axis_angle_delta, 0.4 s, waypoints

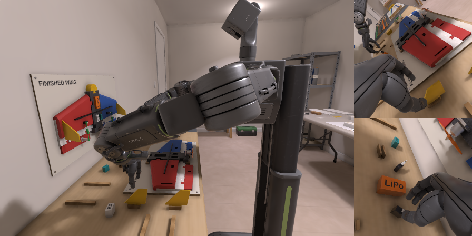R 646 -170 56, 0 0 -100, 73 68 0, 20, tips 13 23 104, 20 56 106, 5 56 105, -8 34 56, -18 33 50. L 470 279 104, 0 0 -100, 0 100 0, 25, tips 13 -13 104, 13 -65 106, 5 -36 62, -9 -34 55, -18 -33 50. Base. Camera 286 770 426, 8 -97 -23, -100 -8 -3

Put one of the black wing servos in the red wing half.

right position: -0.1 0.0 -0.3; gripper: 2.8; thumb: 0.0 -0.4 0.0; index: 0.0 0.3 0.0; middle: 0.0 0.3 0.0; ring: 0.0 0.0 0.0; little: 0.0 0.0 -0.1
left position: 0.0 0.0 0.0; gripper: 2.5; thumb: 0.0 0.0 0.0; index: 0.0 0.0 0.0; middle: 0.0 -0.1 0.0; little: -0.1 0.0 0.0
base: 0.0 0.0 0.0
